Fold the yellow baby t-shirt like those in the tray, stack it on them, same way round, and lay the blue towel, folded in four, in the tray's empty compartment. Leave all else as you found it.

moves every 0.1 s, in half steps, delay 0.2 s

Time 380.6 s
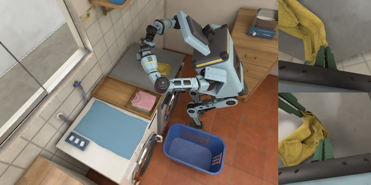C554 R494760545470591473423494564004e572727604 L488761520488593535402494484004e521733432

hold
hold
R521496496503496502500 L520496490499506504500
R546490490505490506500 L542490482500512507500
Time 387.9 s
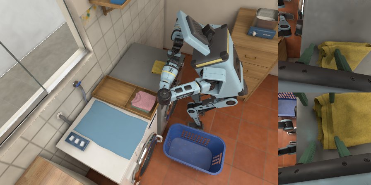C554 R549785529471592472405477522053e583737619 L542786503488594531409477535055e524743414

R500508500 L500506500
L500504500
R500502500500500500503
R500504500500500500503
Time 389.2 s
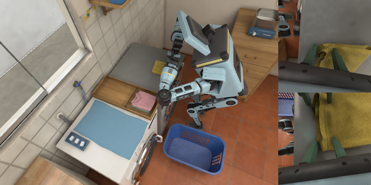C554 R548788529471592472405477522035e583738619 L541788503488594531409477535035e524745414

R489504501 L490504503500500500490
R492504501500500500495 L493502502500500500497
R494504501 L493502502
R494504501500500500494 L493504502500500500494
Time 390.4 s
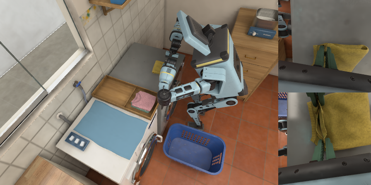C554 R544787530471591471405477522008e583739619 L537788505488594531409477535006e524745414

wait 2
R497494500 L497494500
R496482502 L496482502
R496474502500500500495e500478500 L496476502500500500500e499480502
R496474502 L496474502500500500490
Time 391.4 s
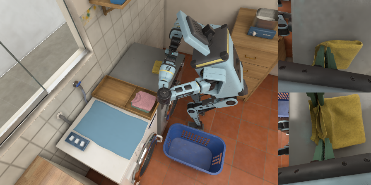C554 R543781531471591471405477522005e583735619 L536782505488595530409478535005e523741415

R500500500
hold
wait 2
R490486503 L490486503
R484472505 L482472507
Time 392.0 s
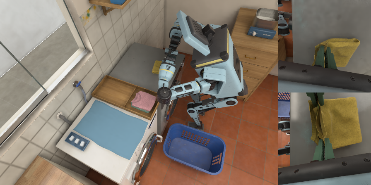C554 R543779531471591471405477522005e583734619 L536780505488595530409478535005e523740415

R481468505 L480466507
R481468505 L478468506
R480468507 L478468506
R480468507 L480466507
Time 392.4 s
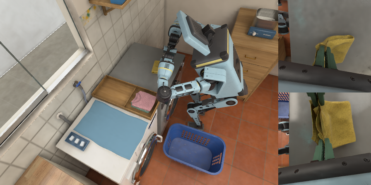C554 R539774532471591471405477522005e583732619 L532774506488595530409478535005e523738416

R479468504 L480466507
R479468504 L478468506
R477468507501500498500 L475470506
R474470508500500497500e498480493 L474470508501500498500e501478506
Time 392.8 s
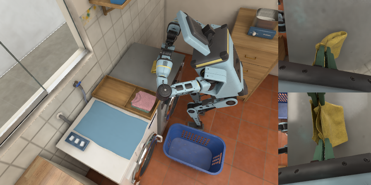C554 R535766533471591471405477522005e583729618 L528767508489595530409478535005e523734417

R473472509500502497500 L473470509500500497500e500480507
R471472508500502497500 L473470509500500497500
R472470507500500497500 L473472509500500497500
R472470507500500497500 L471470508498500499500
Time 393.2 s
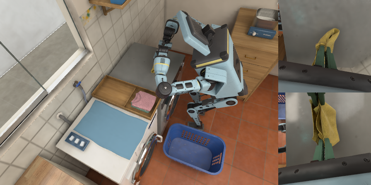C554 R529760535473592471405479523005e582725616 L522760509490595530409479536005e523730419

R473470509500500497500 L472470507497500498500
R473470509500500497500 L474470508
R474470508500500497500 L474470508500500497500
R475470506 L474470508
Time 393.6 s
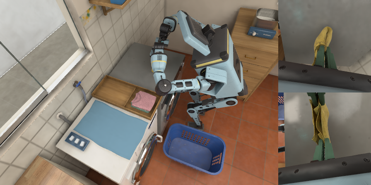C554 R523752537476593471404482522005e580722613 L515753511493596529408482536005e522727424

R475470506500500497500 L476470509498500499500
R474468508 L477470507498500499500
R474468508498500499500 L475468506
R475468506498500499500 L475468506500498497500
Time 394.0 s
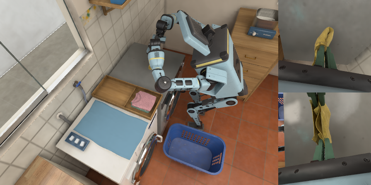C554 R517746539478593470404484522005e578719609 L510746513494596528408484536005e522724428

R477470507 L474470508
R477472507501500498500 L477472507
R486482505 L486482505500500500500
R496494499
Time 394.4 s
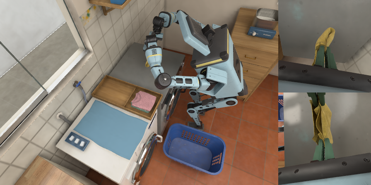C554 R512739540479593470404486523005e576716606 L504739515496596528408486535005e523720432

hold
L500500500
hold
hold
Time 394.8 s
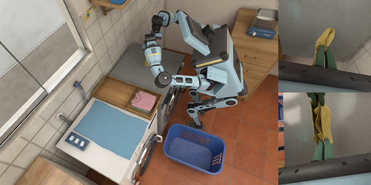C554 R511738540479593470404486522005e575716605 L504739515496596528408486536005e523720433

hold
hold
hold
hold
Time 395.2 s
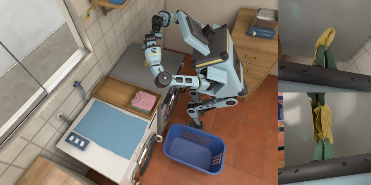C554 R511738540479593470404486522005e575716605 L504739515496596528408486535005e523720433

hold
hold
hold
hold
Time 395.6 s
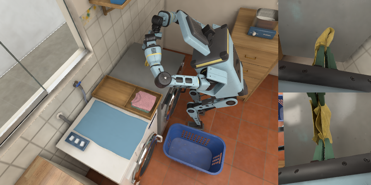C554 R511738540479593470404486522005e575716605 L504739515496596528408486536005e523720433

hold
hold
hold
B495504507
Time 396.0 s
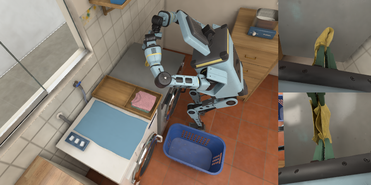C554 R511738540479593470404486522005e575716605 L504739515496596528408486535005e523720433

B486510518
R504498495500500500500 B479514526
B480513524
B490507512
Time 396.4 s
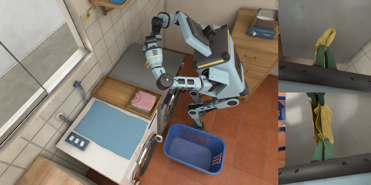C554 R512739533480593469403486519005e575716601 L505739507495596527406486532005e526720428

B498501503
B502499502
L498502503498500499500 B501500506
B500501509
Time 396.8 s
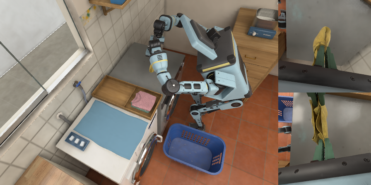C554 R514738524481593468402486516005e574716593 L509739498494596527405486529005e533720417

B500501511
B500501513
B499501515
B499501516
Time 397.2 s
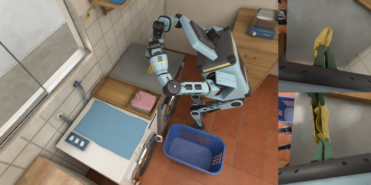C554 R513738520482593468402486513005e571716591 L508738494493596527405486526005e534720415

B500501516
B500501516
B500501517
B500501516
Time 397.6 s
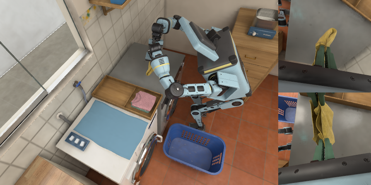C554 R512738513484593467401486508005e566716587 L508738487492596527403486522005e538720409

B499501515
B499500513
B500500511
B500501509
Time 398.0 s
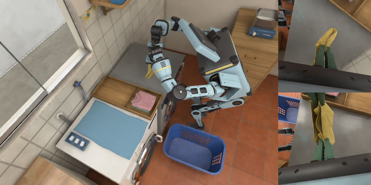C554 R511738506485593466401486504005e561716583 L508739479491596526403486517005e542720404

B500501507
B500500505
hold
hold
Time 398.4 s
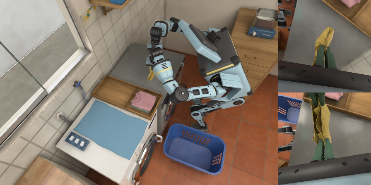C554 R510738502486593466401486501005e558716579 L508739475490596526402486515005e545720400

B500500501
hold
B500500503
B500501504
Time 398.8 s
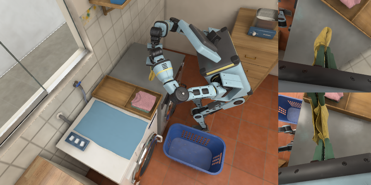C554 R510738502486593466401486501005e558716579 L508739475490596526402486514005e545720400

B500501505
B500500505
B500500506
B500500506
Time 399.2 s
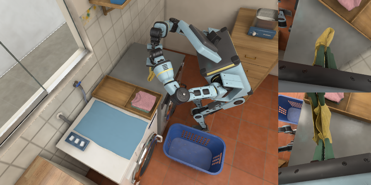C554 R510738500487593466401486499005e557716578 L508739473490596526402486513005e546720398

B500500507
B500501507
B500501508
B499501508
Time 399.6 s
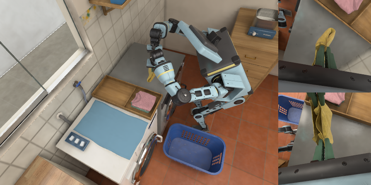C554 R510738497488593465401486497005e555716576 L509739470489596525402486511005e548720396

B499500508
B500500508
B500500509
B500501509
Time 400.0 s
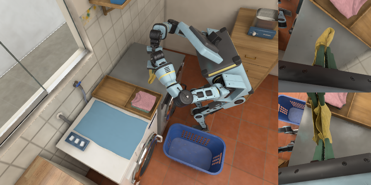C554 R510738494488593465401486495005e553716574 L509738467488596525401486509005e550720394

B500501509
B500501509
B500500508
B500500508
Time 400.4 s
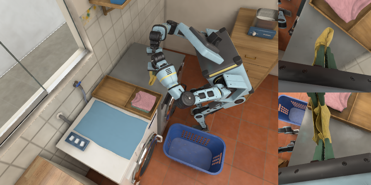C554 R509738489489593465401486492005e551716571 L510739463488596525401486506005e552720391

B500500508
B500501507
B500501506
B500500506
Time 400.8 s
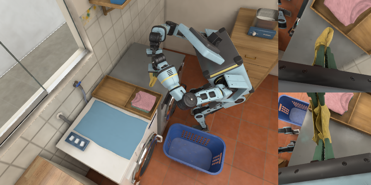C554 R509738486490593464402486490005e548716568 L510739459487596525401486503005e555720388

B500500506
B500500505
B500500504
hold
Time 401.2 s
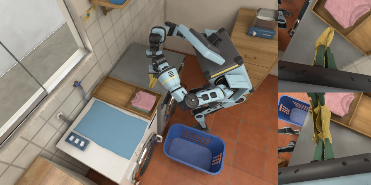C554 R509738484491593464402486488005e547716566 L511739457487596524401486502005e556720387

B499500502
hold
hold
hold
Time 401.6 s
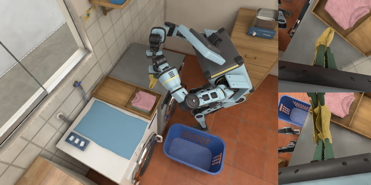C554 R509738482491593464402486487005e547716566 L511739456487596524401486501005e557720386

hold
hold
hold
hold
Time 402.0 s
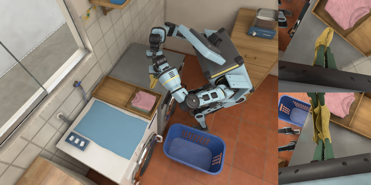C554 R509738482491593464402486487005e547716566 L511739456487596524401486501005e557720386

hold
hold
hold
hold
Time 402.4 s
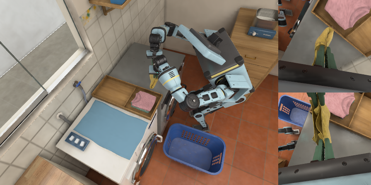C554 R509738482491593464402486487005e547716566 L511739456487596524401486501005e557720386

hold
hold
R505502481501508496500 L496500479501508496500
R509502459502516491500 L492500458500516493500
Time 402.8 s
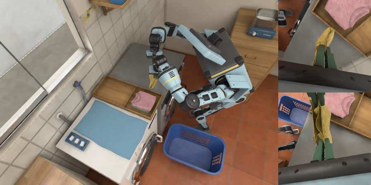C554 R509738482491593464402486487005e547716566 L511739456487596524401486501005e557720386

R509502449502518491500 L490500450499518492500
R508500450500518493500 L491502453499518492500
R506500456499518494500 L490502457499516492500
R506502456499516494500 L488502456498516493500e506490492
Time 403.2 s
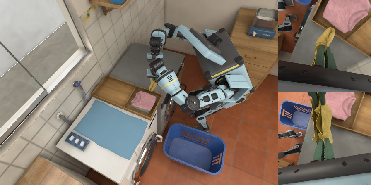C554 R511739474493594466400492498005e545715559 L510739447494597525401491512005e558721384

R507502455500516493500 L490500454498516493500e509480492
R506502452500516493500 L490500454498516493500e510478493
R505502454498516493500 L490502457498516493500e507482498
R504502455498516493500 L489502459496516495500e504486501
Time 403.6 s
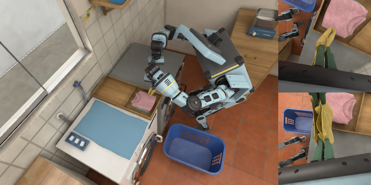C554 R512739464493594467401497511005e545713550 L507739438503597524403497525005e559720382

R502502454499516494500 L489502459496516495500e503490502
R501504453499516494500 L488504456498516493500e505486504
R500504450498516496500 L488504453496516495500e504482505
R500504450498516496500 L487504455496516495500e504484508
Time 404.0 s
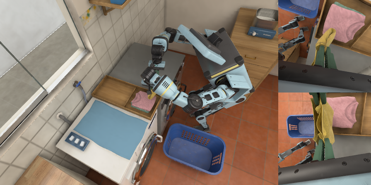C554 R513740454494594467403502523005e545712540 L505739429511597522407502536005e560717382

R501504456498514496500 L489506459498514496500e500490507
R500504460498512496500 L490504464498512496500e497494510
R498504466498510496500 L491504468497508498500e500492507
R498504473498506499500 L492504474498506499500e501490506
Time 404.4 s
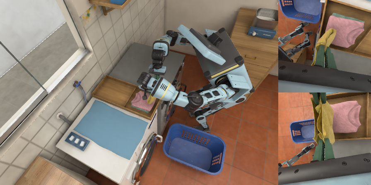C554 R513741443494594466406506533005e547712530 L502740419516597519412506546005e561714383

R497502478500504500500 L493502480500504500500
R496502482500504500500 L495502484499504502500
R498502486 L495502486
R499502489 L497502490
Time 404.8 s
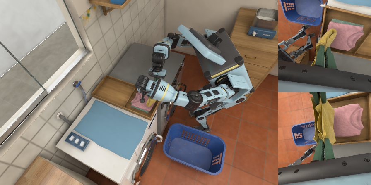C554 R512741437493594466408507537005e548712523 L500741414518597518414507550005e561712384

hold
L500500497
hold
hold
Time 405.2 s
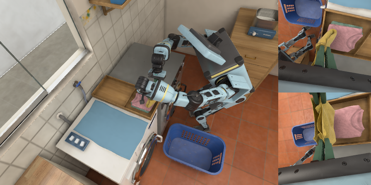C554 R512742436493594466408507538005e549712520 L500741412518597517414507551005e561712384

L500500500501502498500
hold
hold
hold
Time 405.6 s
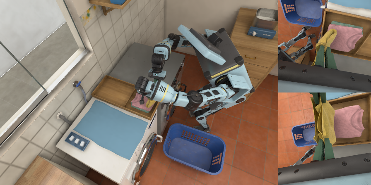C554 R512742436493594466408507538005e549712520 L500741412518597518414507551005e561713385

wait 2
Re503490502
Re506482502
Re508480503
R502500497 L504502495
R510502490500502503500e506484495 L510502487500500503500
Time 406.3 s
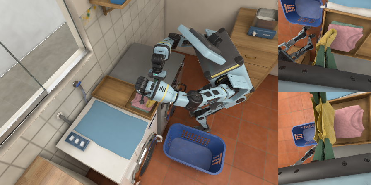C554 R512742436493594466408507538005e550710520 L500741412518597518414507551005e560713385

R515504484502502504500e510482493 L515504484502500504500
R514506485502500504500e509486492 L514504485502500504500
R507508490502500504500e506492495 L509508492503500502500
R502510497e501498498 L504510495
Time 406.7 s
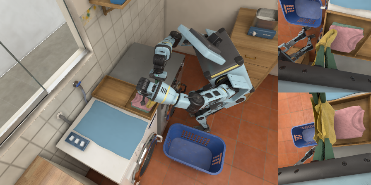C554 R514742433491594467408505539005e552706519 L502742409516597518414505551005e563713379

R501512498e499502502 L501512498
R500516500 L500516500
R498516503 L496516502
R492512504 L492512504
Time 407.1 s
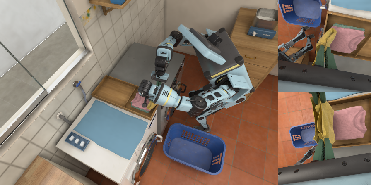C554 R515744432490594467408503539005e552706519 L503744409516597519414504551005e564714376

R484510508 L486510509
R476508512 L476508512500500503500
R471508515500500503500 L469508514
R469510517 L469510517500500503500
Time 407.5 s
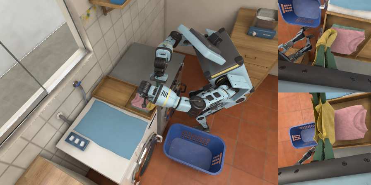C554 R513747433490594467408503538005e551708520 L501747410516597519414504551005e563716378

R468512516502500504500 L471512515502502504500
R469512514504500505500 L469512514502500507500
R472514514502500507500 L469514514502500507500
R471516515502500507500 L471516515504500508500
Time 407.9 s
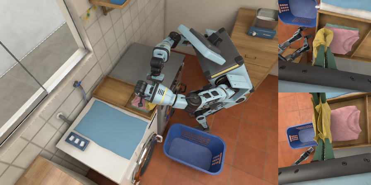C554 R506750437487594468408501538005e550710521 L494749413513597521414500551005e558717386

R468516516504502508500 L471518515504500508500
R470518513504502508500 L470518513504500508500
R473520512502500507500 L472520514504500508500
R473522515502500507500 L472522514504500505500
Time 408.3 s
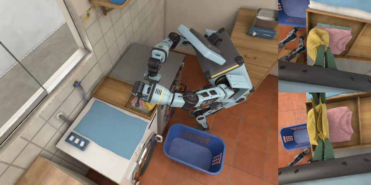C554 R499753440482594471408495539005e549712521 L487753417508597523414495551005e556720390

R472522514502500507500 L473524515504502505500
R473524512502500507500 L475524513502502507500
R476526512502500507500 L474524511502500507500
R476526512502500507500 L476526512504500505500
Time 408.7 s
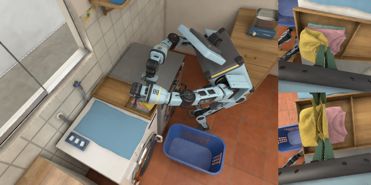C554 R493758443478594472408489538005e547715522 L481758420504596526415489551005e553723395

R479524511502500507500 L479526511504500505500
R480524510 L480524510502500507500
R483524509501500506500 L481522508502500507500
R484524508502500507500 L482522507504500505500
